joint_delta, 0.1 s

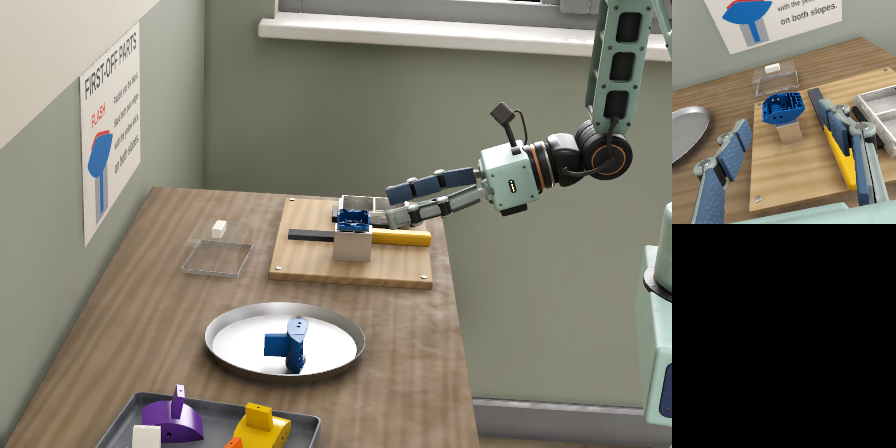R joints 67 45 -4 126 97 71 -170, 408 -306 913, 92 15 -35, 16 -99 0, 84. Torso joints 345. Base. Camera 215 1124 1427, 18 -92 -36, -98 -21 5

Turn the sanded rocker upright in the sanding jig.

R484502509501526482497490 B500500500
